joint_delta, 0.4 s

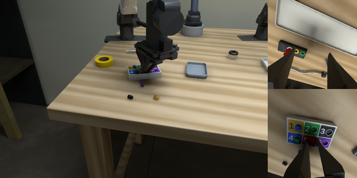R joints 15 31 85 64 90 -18, 412 -218 32, 0 0 -100, -55 83 0, 21. L joints -1 21 81 74 87 -1, 399 296 112, 7 -5 -100, 2 100 -5, 75. Camera 1003 -233 331, -84 -4 -54, -3 100 -1

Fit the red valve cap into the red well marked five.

R500496485520500499499
